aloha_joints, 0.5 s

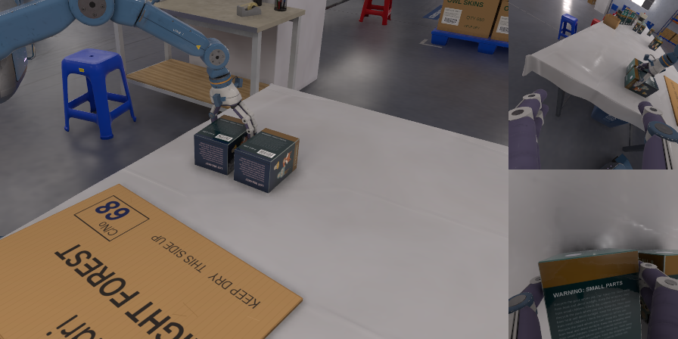R joints 116 -8 56 2 -44 50, 739 -154 73, 25 -1 -97, 71 -68 19, 107, tips 0 -65 146, 12 59 147, -12 60 147. L joints 167 62 116 -16 -14 51, 589 288 223, 67 -52 -53, -42 -85 31, 126, tips 0 75 145, 12 -74 147, -12 -74 147. Torso joints 619. Camera 502 -1332 675, 21 83 -52, 97 -22 4
[2.918, 1.081, 2.025, -0.279, -0.237, 0.889, 1.00, 0.000, 0.075, 0.145, 0.012, -0.074, 0.147, -0.012, -0.074, 0.147, 2.026, -0.138, 0.973, 0.027, -0.776, 0.865, 0.85, 0.000, -0.065, 0.146, 0.012, 0.059, 0.147, -0.012, 0.060, 0.147, 0.619]

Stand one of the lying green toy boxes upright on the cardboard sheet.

[2.921, 1.083, 2.027, -0.292, -0.237, 0.901, 1.00, 0.000, 0.075, 0.145, 0.012, -0.074, 0.147, -0.012, -0.074, 0.147, 2.156, -0.081, 1.215, 0.232, -0.565, 0.665, 0.73, 0.000, -0.054, 0.148, 0.012, 0.050, 0.148, -0.012, 0.054, 0.148, 0.619]
